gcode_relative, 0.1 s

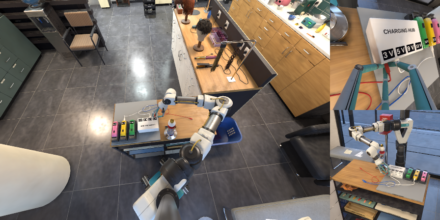R 473 -313 47, 14 50 -86, 96 15 25, 2, tips 0 -5 200, 10 8 200, -4 4 201. Base. Head -42 60. Camera 50 -59 1027, 37 -33 -87, -67 -74 0

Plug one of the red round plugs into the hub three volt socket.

G91 G1 X1.2 Y0.0 Z-1.0 A0.0 B0.0 C0.0 S0.0
